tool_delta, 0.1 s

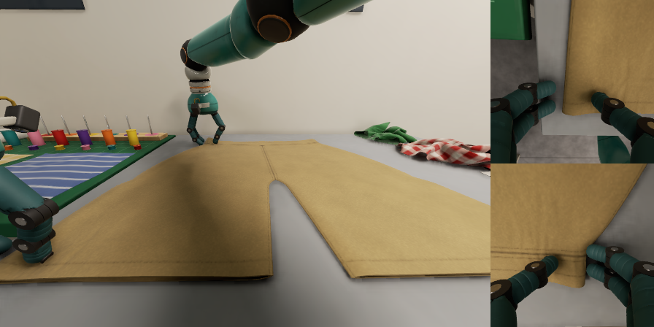R -124 140 534, 2 99 14, -100 2 -1, 30, tips 0 -24 145, 12 23 146, -12 23 146. L -238 141 116, 3 100 1, 100 -3 2, 38, tips 0 30 146, 12 -25 146, -12 -26 146. Base. Head -20 23. Camera 918, 0 39 92, 100 0 0

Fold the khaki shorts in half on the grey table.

R500500501500500500508t500497501i500504501m500503500 L499500504499499500503t500500501i500496502m500497501
